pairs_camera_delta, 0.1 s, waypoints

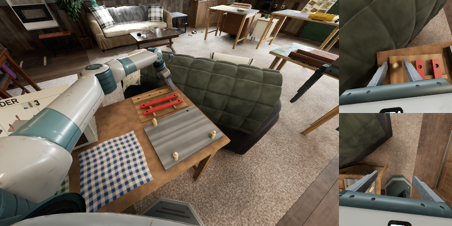R 495 -4 416, 0 66 75, 44 67 -60, 128. L 7 -199 889, 35 46 82, 50 64 -58, 58. Base. Head 9 48. Camera 1385, 0 -67 -75

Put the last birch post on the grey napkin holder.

R: position x=+0 y=+0 z=+0 rotation rx=+0.0 ry=+0.0 rz=-0.1 | L: position x=+0 y=+8 z=+9 rotation rx=+0.1 ry=-0.1 rz=+0.0 | base forward=+0 left=+0 turn_left=+0.0 | head pan=+0.1 tilt=-0.1
